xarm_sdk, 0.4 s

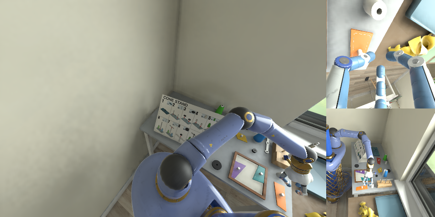R -345 -499 83, -48 -3 -88, -85 -22 48, 25, tips 0 -20 146, 18 10 146, -18 10 147. Base. Camera 1 103 822, 52 -40 -76, -62 -79 0
arm.set_servo_cartesian([-345.0, -499.2, 82.7, 151.4, 4.5, -78.3])
arm.set_gripper_position(149)
arm.move_thumb(0.0, -20.4, 146.3)
arm.move_index(17.7, 9.9, 146.0)
arm.move_middle(-17.7, 10.4, 146.6)
base.move(0.0, 0.0, 0.0)

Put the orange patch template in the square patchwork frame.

arm.set_servo_cartesian([-355.8, -489.7, 80.5, 141.9, -2.3, -92.5])
arm.set_gripper_position(147)
arm.move_thumb(0.0, -20.0, 146.3)
arm.move_index(17.8, 9.9, 146.0)
arm.move_middle(-17.2, 10.0, 146.7)
base.move(0.1, -0.1, 0.0)
